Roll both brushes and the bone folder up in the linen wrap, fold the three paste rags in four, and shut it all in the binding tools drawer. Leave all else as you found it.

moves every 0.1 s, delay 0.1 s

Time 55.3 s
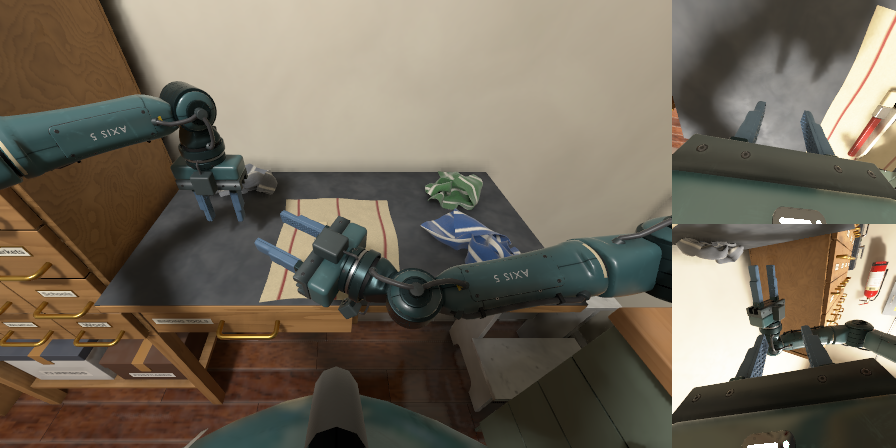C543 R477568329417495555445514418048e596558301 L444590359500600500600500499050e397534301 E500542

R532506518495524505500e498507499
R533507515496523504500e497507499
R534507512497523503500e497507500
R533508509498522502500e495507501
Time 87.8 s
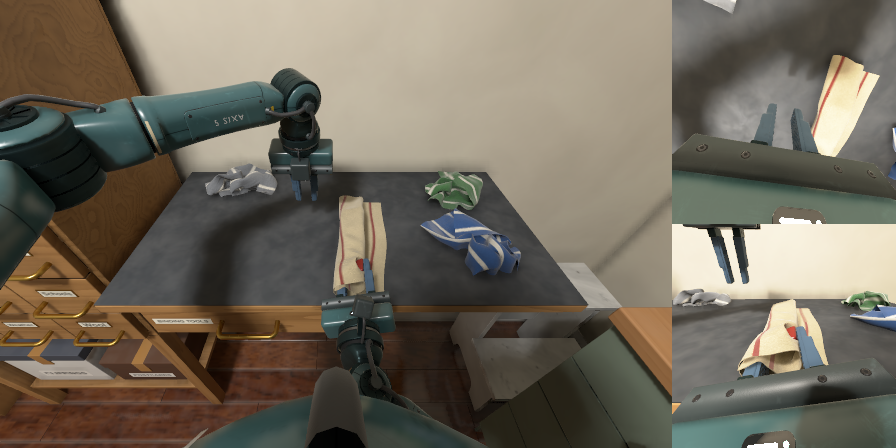C543 R509600338500500600598481500035e570616242 L485586371500598517600500500022e426533314 E500542

R502499500500500518500e503499501
R503499500500500518500
R503500500501500518500
R502500500500500518500
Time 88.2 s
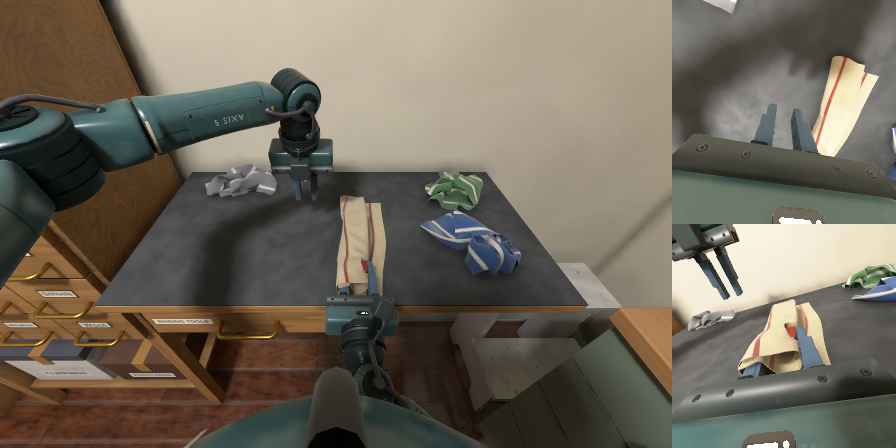C543 R510600338500500600600507500035e570616241 L485586371500598517600500500022e426533314 E500542

R503500500500500518500e501500498
R503499500500500518500e505499503
R503498500501500517500
R502496500501500518500
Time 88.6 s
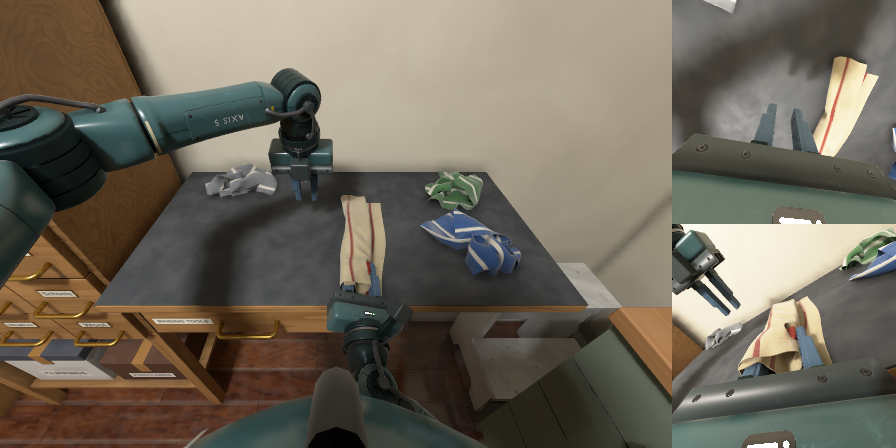C543 R511600338500500600595533500035e571616240 L485586371500598517600500500022e426533314 E500542

R502496500500500517500
R501497500500500511500
hold
hold
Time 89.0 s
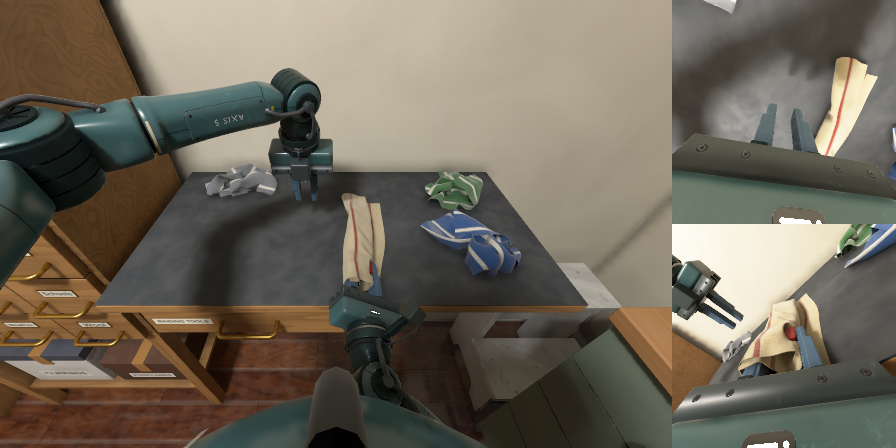C543 R512599338500500600586550500035e570616239 L485586371500598517600500500022e426533314 E500542

hold
hold
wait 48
R502499500500501507500e501500501 L507501497499500500540
R503497500500501515500e504499504 L513501494499500500540
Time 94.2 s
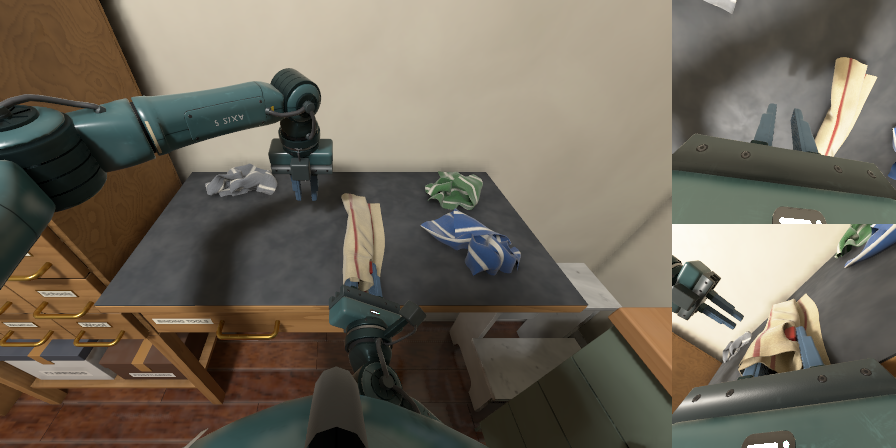C543 R512599338500500600586551500035e570616239 L485586371500598517600500500022e426533314 E500542

R503496500500500518500 L517501492499500501540
R503497500501500518500 L517501492498500501539
R502498500501500518500 L516502492498500500500
R502497500501500518500e502500501 L516502492
